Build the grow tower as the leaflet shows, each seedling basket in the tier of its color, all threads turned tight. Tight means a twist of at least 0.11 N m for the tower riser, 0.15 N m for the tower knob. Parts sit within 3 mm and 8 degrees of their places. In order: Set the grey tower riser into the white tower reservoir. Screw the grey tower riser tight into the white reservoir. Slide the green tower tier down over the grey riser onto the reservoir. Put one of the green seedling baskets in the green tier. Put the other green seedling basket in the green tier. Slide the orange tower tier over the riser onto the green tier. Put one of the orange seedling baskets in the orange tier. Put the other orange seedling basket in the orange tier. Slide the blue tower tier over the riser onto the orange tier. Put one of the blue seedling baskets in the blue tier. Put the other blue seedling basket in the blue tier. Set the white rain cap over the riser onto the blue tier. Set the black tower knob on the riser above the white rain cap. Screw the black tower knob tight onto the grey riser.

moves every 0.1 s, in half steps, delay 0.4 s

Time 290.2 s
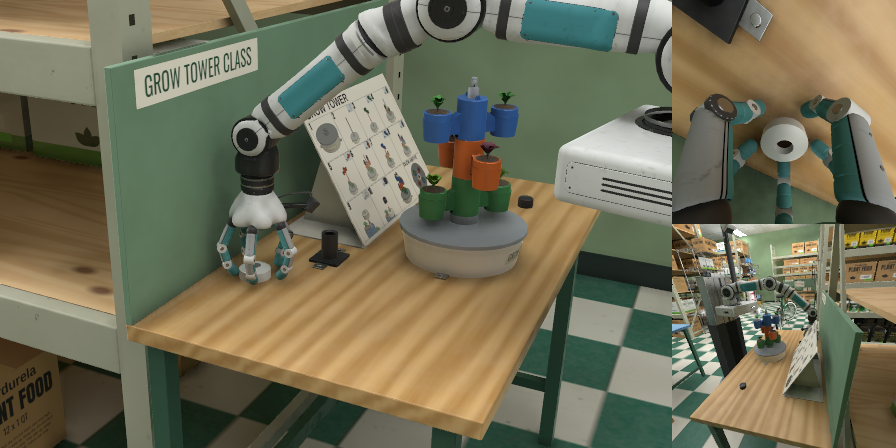C522 R465660596500600500431500427073t500453647i542486647m526536647r475535647l458486647e544538570

Ri505499501m503505501r497505501
Rt500498501i506499501m503504501
Rt500499501i502500501m501501501l498500501
hold
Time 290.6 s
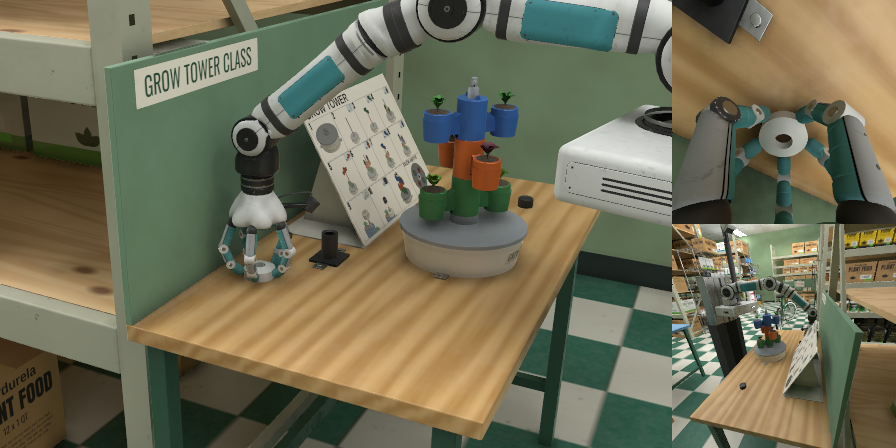C522 R465660596500600500431500427058t500460646i534488645m521529645r479529645l465488645e544538570

Rt500502500i497501500m498498500r502497500l504501500
Rt500505500i494502499m497496500r502496500l506502499
Rt500505500m497496500r502496500l506502499
Rt500505500i495501500m497496500r502496500l505502500
Rt500505500i496501500m497496500r503497500l504501500
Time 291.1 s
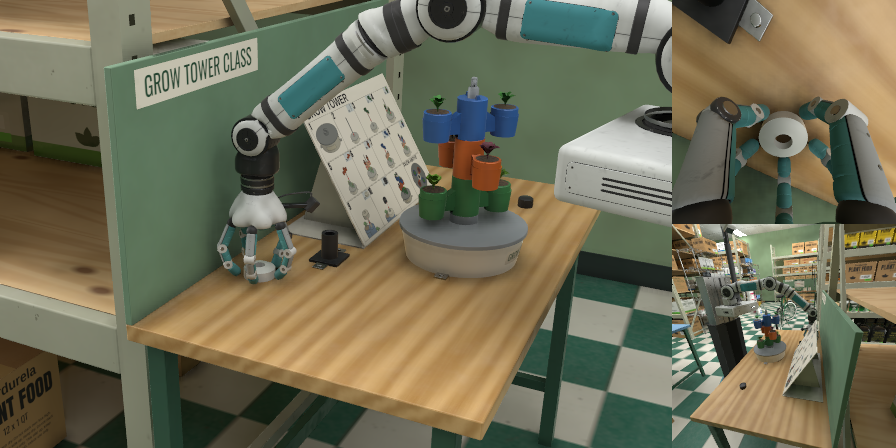C522 R465660596500600500431500427066t500459647i540487647m524533647r476533646l460487647e544538570

Rt500502500i496501500m499498500r503497500l500499500
Ri499500500r501500500l501500500
Rt500507497i491503497m494491496r505493497l510503496
Rt500513495i483506493m489484492r510486493l519506492
Rt500517493i477507489m485480489r514481490l524508489
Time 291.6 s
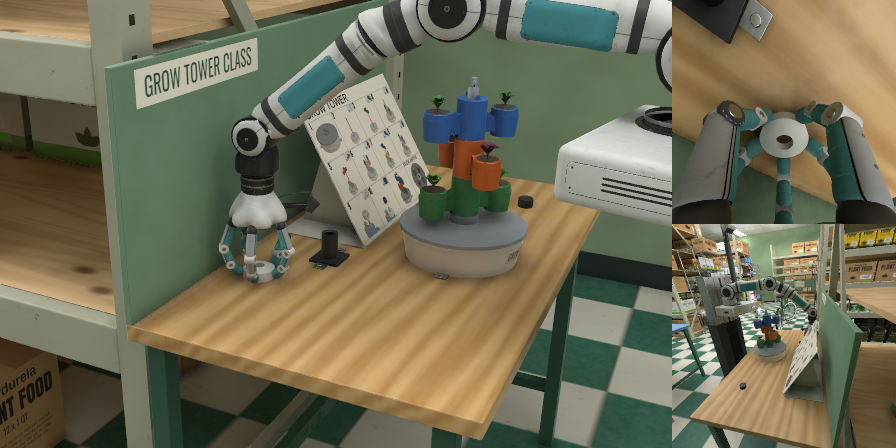C522 R465660596500600500431500427054t500465647i533489647m521529647r479528647l466489647e544538570

R506488499r513482490l523507490
R512470501
R530446505502498500500m487481490
R556428507500496500500i479508490l522506490
R574414509500494500500
R579406514500492500500
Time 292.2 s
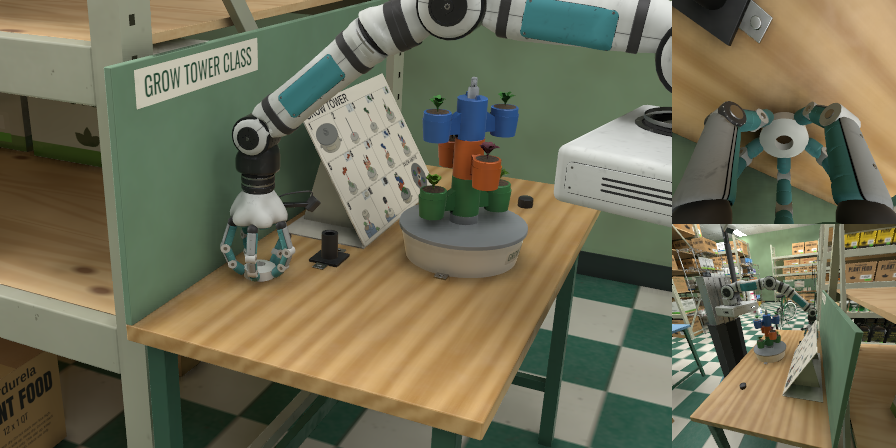C522 R465659596500600500431500427051t500467646i532489646m520528646r481527646l468490646e544537570

R576402516500492498500
R574400517499492498500
R572400517499492498500
R572400519500492498500
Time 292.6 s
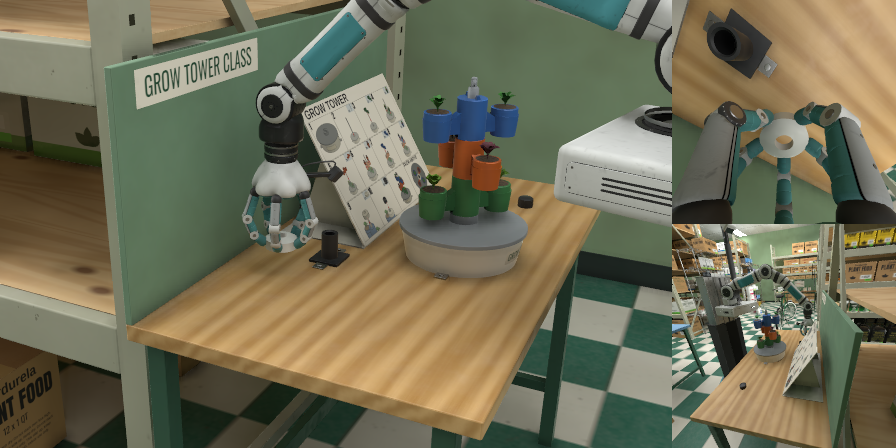C522 R477643598499600500434500425051t500467646i532490646m520528646r481527646l468490646e549517570

R574400519500492498500
R574400519499492498500
R574400519499492498500
R573400521500492500500
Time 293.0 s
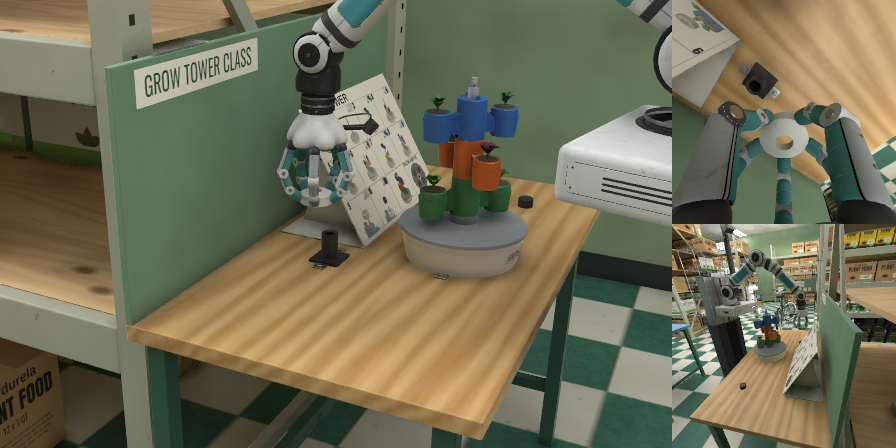C522 R493622601500600500438500421051t500467646i532490646m520528646r481527646l468490646e563496570

R575402522500490500500
R579404523499490498500
R582408525499490498500
R583414530500490498500
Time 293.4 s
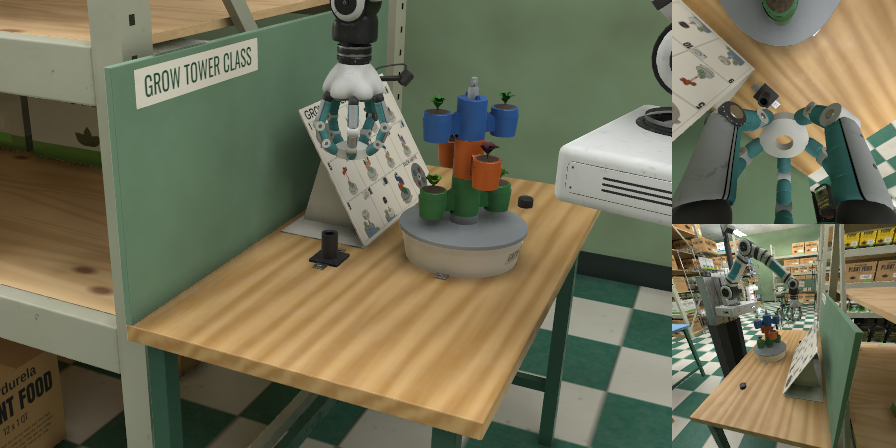C522 R508601605500600500443500418051t500467646i532490646m520528646r481527646l468490646e579480567

R591422534500488498500
R598434539500488498500
R601450542500488498500m487480490r511482491l522505490
R603468545499488498500
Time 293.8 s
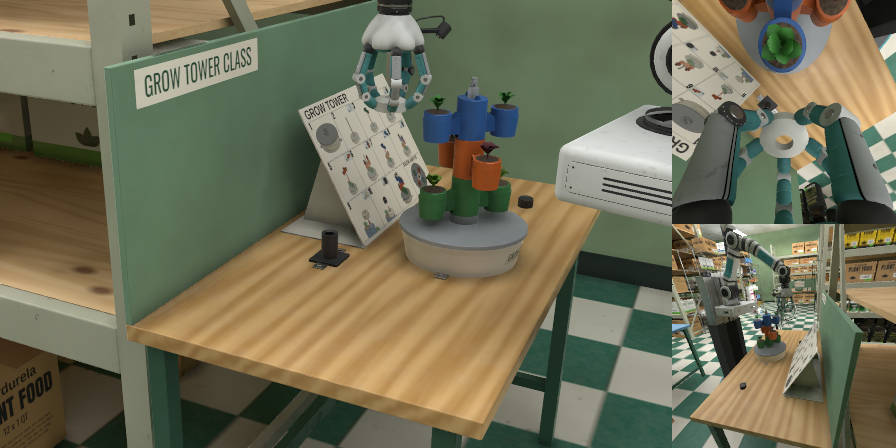C522 R525582610499600500449500414051t500467646i532490646m520528646r481527646l468490646e597469562

R593484542499490498500
R576496534500492500500
R554502525500492500500
R535504516
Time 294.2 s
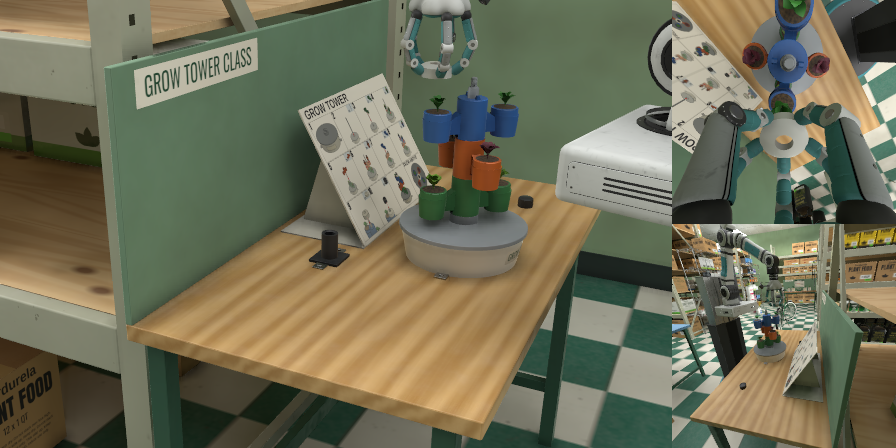C522 R545569618500600500457500410051t500466646i532490646m520528646r480526646l468490646e612463556

R521504509500498498500
R511500505
R506498501
hold
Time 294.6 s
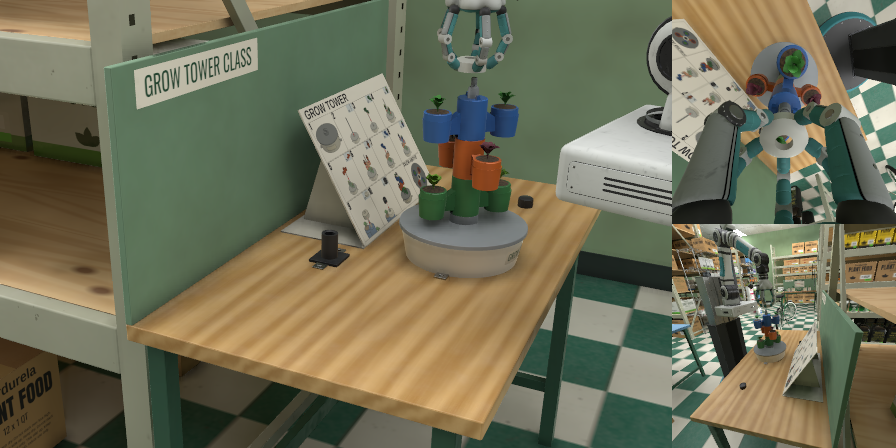C522 R560569625499600499463499407051t500466646i532490646m520528646r480526646l468490646e618462553

hold
hold
R502508500
R502516500
R502522500
